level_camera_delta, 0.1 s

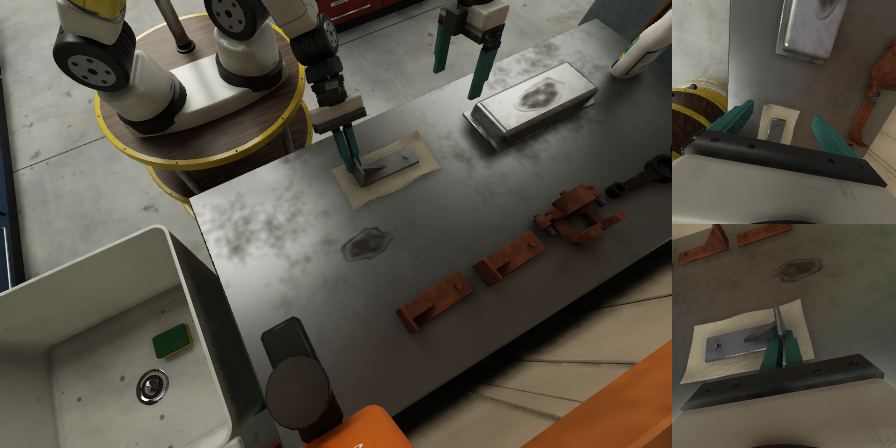R 25 597 405, 30 74 -60, -90 0 -45, 8. L 234 461 520, 9 98 -16, 45 -18 -88, 100. Camera 629, -2 92 40, 100 3 0

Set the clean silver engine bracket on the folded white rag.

R500500500500500500522 L500500500
